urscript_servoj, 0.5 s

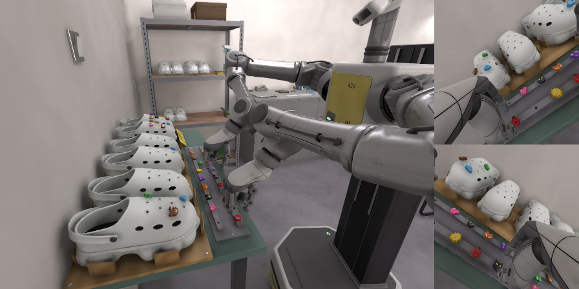R joints 95 36 -105 123 40 -68 112, 570 39 45, 2 0 -100, 98 22 2, 15, tips 15 29 134, 16 73 136, 7 47 80, -11 43 71. L joints 61 75 -63 130 -132 81 -94, 517 262 45, 1 0 -100, -97 -23 -1, 16, tips 15 -28 134, 16 -73 135, 7 -47 80, -11 -43 72. Torso joints 613. Camera 586 733 430, -3 -92 -39, -100 3 -1
servoj([1.6497, 0.6294, -1.8314, 2.1389, 0.7001, -1.1919, 1.9514]) # right
rq_move(217) # right
set_thumb([0.015, 0.029, 0.134]) # right
set_index([0.016, 0.073, 0.136]) # right
set_middle([0.007, 0.047, 0.080]) # right
set_ring([-0.011, 0.043, 0.071]) # right
servoj([1.0621, 1.3063, -1.0931, 2.2616, -2.2997, 1.4063, -1.6440]) # left
rq_move(217) # left
set_thumb([0.015, -0.028, 0.134]) # left
set_index([0.016, -0.073, 0.135]) # left
set_middle([0.007, -0.047, 0.080]) # left
set_ring([-0.011, -0.043, 0.072]) # left
set_torso([0.613])

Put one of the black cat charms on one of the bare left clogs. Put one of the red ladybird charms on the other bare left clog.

servoj([1.5970, 0.6086, -1.8450, 2.1102, 0.6492, -1.1959, 1.9711]) # right
rq_move(236) # right
set_thumb([0.016, 0.034, 0.134]) # right
set_index([0.016, 0.067, 0.136]) # right
set_ring([-0.011, 0.044, 0.070]) # right
servoj([1.0234, 1.2763, -1.1147, 2.2486, -2.3605, 1.4058, -1.6080]) # left
rq_move(233) # left
set_thumb([0.016, -0.033, 0.134]) # left
set_index([0.016, -0.069, 0.135]) # left
set_middle([0.007, -0.047, 0.081]) # left
set_ring([-0.011, -0.043, 0.071]) # left
